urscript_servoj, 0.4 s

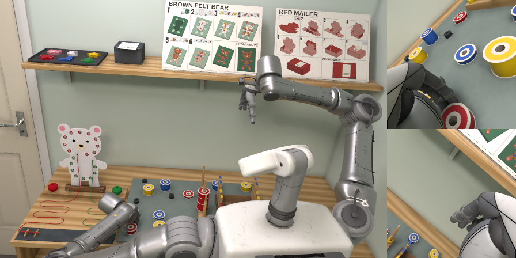R joints 116 52 -62 112 92 -100 86, 554 -36 562, 0 0 -100, 100 0 0, 104, tips 9 -10 133, 25 112 135, 7 113 135, -11 113 131. L joints 3 67 -20 120 54 -51 13, 528 406 29, 0 0 -100, -90 44 0, 50, tips 13 -16 134, 26 -83 136, 7 -82 136, -11 -44 71. Torso joints 702. Base. Camera -537 326 1058, 88 -13 -46, -11 -99 7
servoj([2.0221, 0.9088, -1.0800, 1.9521, 1.6004, -1.7451, 1.4948]) # right
rq_move(0) # right
set_thumb([0.009, -0.010, 0.133]) # right
set_index([0.025, 0.112, 0.135]) # right
set_middle([0.007, 0.113, 0.135]) # right
set_ring([-0.011, 0.113, 0.131]) # right
servoj([0.0544, 1.1748, -0.3557, 2.0962, 0.9406, -0.8919, 0.2270]) # left
rq_move(132) # left
set_thumb([0.013, -0.016, 0.134]) # left
set_index([0.026, -0.083, 0.136]) # left
set_middle([0.007, -0.082, 0.136]) # left
set_ring([-0.011, -0.044, 0.071]) # left
set_torso([0.702])
set_base([0.000, 0.000, 0.0000])

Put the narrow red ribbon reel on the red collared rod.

servoj([0.0828, 1.2203, -0.3257, 2.1536, 0.9803, -0.9410, 0.2745]) # left
rq_move(175) # left
set_thumb([0.014, -0.029, 0.132]) # left
set_index([0.025, -0.076, 0.134]) # left
set_middle([0.007, -0.076, 0.134]) # left
set_ring([-0.011, -0.044, 0.066]) # left
set_base([0.000, 0.000, 0.0003])
